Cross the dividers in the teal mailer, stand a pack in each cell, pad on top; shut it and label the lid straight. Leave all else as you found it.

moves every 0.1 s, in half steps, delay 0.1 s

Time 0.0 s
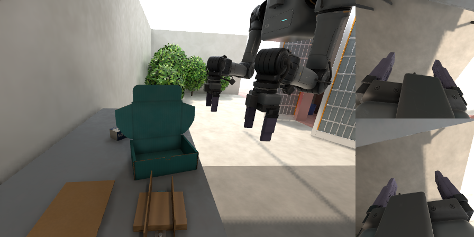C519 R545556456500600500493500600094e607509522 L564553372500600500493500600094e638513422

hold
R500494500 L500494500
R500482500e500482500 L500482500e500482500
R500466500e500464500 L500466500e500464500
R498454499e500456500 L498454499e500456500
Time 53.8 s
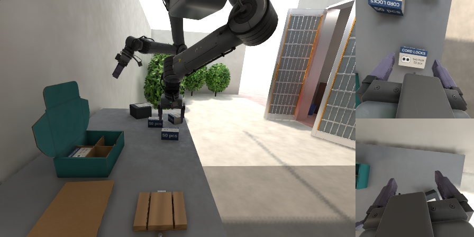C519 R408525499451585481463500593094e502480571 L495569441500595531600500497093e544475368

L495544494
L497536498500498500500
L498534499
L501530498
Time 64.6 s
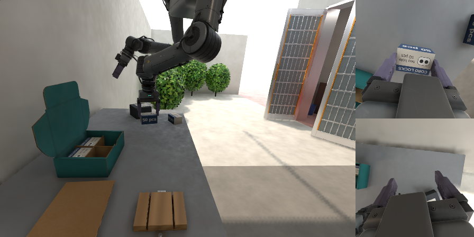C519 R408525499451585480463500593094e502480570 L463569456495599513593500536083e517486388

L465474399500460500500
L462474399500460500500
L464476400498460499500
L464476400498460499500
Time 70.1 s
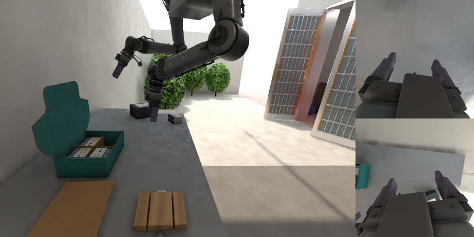C519 R408525499451585481463500593094e502480570 L473568449487599495469500595089e532486385

L554502598500490500500
L552500598500490500504
L553500599500490500500
L553502599500492500500
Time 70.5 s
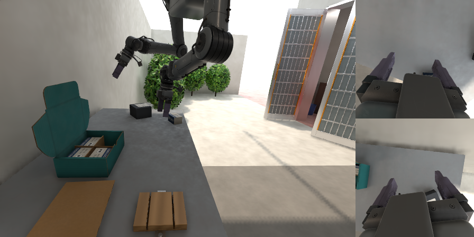C519 R408525499451585481463500593094e502480571 L483569468487599495462500593093e525488391

L552502598500492500500
L552500598500490500500
L547500590501490498500
L542500577501492498500
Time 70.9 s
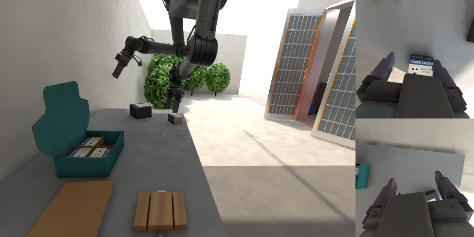C519 R408525499451585481463500593094e502480570 L495569489487599493456500590093e519491408

L524500543
L507500515
hold
hold
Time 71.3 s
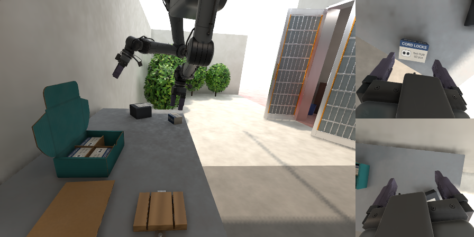C519 R408525500451585481463500593094e502480570 L500569500488599493452500588093e520491418

L499522494502500501500
L495544489
L495546489e502500504
L498536496
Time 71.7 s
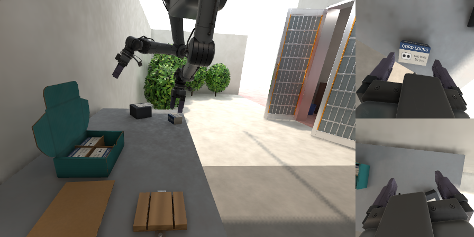C519 R408525499451585480463500593094e502480570 L500574499487599494452500588093e521491418

L498532499
L500530500
L500518500
hold
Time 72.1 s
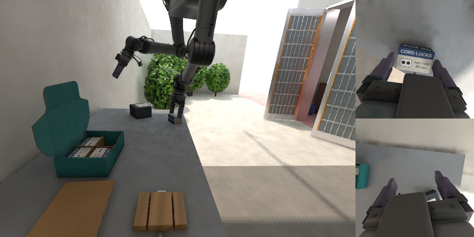C519 R408525499451585481463500593094e502480570 L499582498487599494452500588093e521491421

hold
L500500500500500500488
hold
hold
hold
